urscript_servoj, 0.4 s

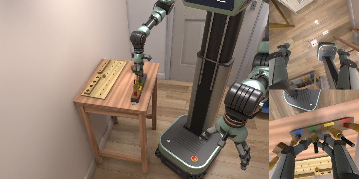R joints -36 24 116 20 -76 -9, 232 -320 110, 3 1 -100, 94 34 3, 10, tips 0 -14 144, 12 16 147, -12 10 145. L joints 22 15 86 15 -108 89, 524 335 253, 0 0 -100, 0 -100 0, 126, tips 0 75 145, 12 -74 147, -12 -74 147. Torso joints 922. Base. Camera 972 410 850, -52 -56 -65, -69 72 -6
servoj([-0.6240, 0.4197, 2.0204, 0.3521, -1.3310, -0.1643]) # right
rq_move(234) # right
set_thumb([0.000, -0.014, 0.144]) # right
set_index([0.012, 0.016, 0.147]) # right
set_middle([-0.012, 0.010, 0.145]) # right
servoj([0.3865, 0.2647, 1.5022, 0.2589, -1.8917, 1.5520]) # left
rq_move(0) # left
set_thumb([0.000, 0.075, 0.145]) # left
set_index([0.012, -0.074, 0.147]) # left
set_middle([-0.012, -0.074, 0.147]) # left
set_torso([0.922])
set_base([0.000, 0.000, 0.0000])

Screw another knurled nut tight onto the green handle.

servoj([-0.6199, 0.3795, 2.0250, 0.2910, -1.3525, 0.7550]) # right
rq_move(254) # right
set_thumb([0.000, 0.014, 0.128]) # right
set_index([0.012, -0.010, 0.135]) # right
set_middle([-0.012, -0.008, 0.136]) # right
set_base([0.000, 0.000, -0.0003])
